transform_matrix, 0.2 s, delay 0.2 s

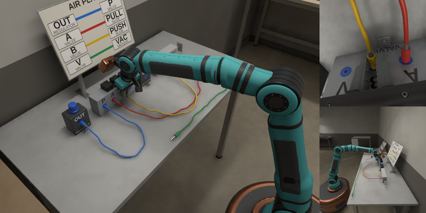R 881 137 918, 30 0 -95, 0 100 0, 13. Camera 174 725 1697, 47 -55 -69, -77 -64 -1
matrix: -0.953 0.000 0.302 0.881 -0.001 1.000 -0.003 0.137 -0.302 -0.003 -0.953 0.918; gripper: 0.013

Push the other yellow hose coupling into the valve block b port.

matrix: -0.953 0.001 0.302 0.880 0.000 1.000 -0.004 0.136 -0.302 -0.003 -0.953 0.918; gripper: 0.033
